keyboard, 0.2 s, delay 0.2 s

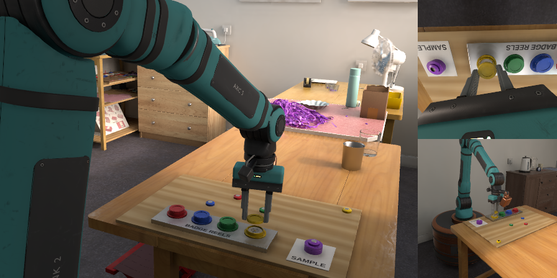R 121 440 864, 0 100 0, -97 0 22, 39. Camera 508, 1 29 96, 100 -3 0

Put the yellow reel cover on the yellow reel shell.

> d1 f7 w1 x6
